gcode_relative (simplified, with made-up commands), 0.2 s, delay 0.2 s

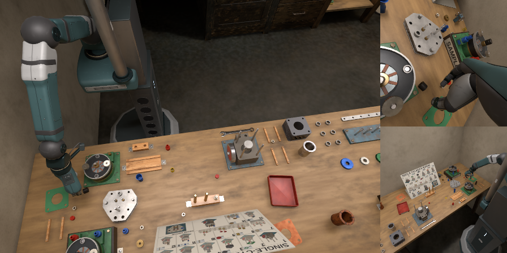R 148 601 95, 32 -16 -93, -34 90 -27, 18, tips 15 23 124, 15 70 125, 6 44 74. Base. Camera -296 890 1014, -4 -49 -87, -100 9 -1

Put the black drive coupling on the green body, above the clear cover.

G91 G1 X-2.1 Y0.7 Z-20.9 A0.2 B-0.1 C0.1 S18.3
M100 (thumb) 0.1 -0.9 0.0
